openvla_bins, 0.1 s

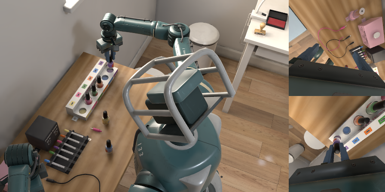R -159 -178 1572, -5 63 77, -81 43 -40, 19. L -325 283 1022, -4 62 78, -42 -72 55, 110. Base. Camera 1234, 5 -62 -78

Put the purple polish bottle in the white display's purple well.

128 129 129 128 128 128 0 128 128 128 128 128 128 255 128 128 128
